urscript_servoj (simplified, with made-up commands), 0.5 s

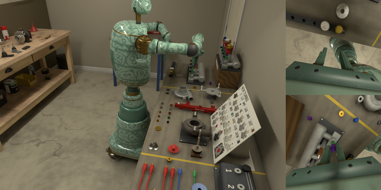R joints 92 22 -89 85 -128 110 -83, 509 -91 167, -1 -1 -100, -94 -35 1, 18. L joints 92 35 -94 134 117 -106 108, 313 110 151, 1 0 -100, -41 -91 0, 41. Torso joints 374. Base. Camera -260 -1655 851, 18 85 -50, 98 -21 0
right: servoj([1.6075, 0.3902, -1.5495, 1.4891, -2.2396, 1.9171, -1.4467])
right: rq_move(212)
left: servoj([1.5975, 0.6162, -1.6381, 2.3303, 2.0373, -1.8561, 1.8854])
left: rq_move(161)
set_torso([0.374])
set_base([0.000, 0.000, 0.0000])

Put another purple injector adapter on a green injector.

right: servoj([1.5970, 0.3373, -1.5493, 1.4557, -2.2417, 1.9028, -1.4269])
right: rq_move(255)
left: servoj([1.5746, 0.6298, -1.6566, 2.3589, 2.0079, -1.8451, 1.8992])
set_base([0.000, 0.000, -0.0005])
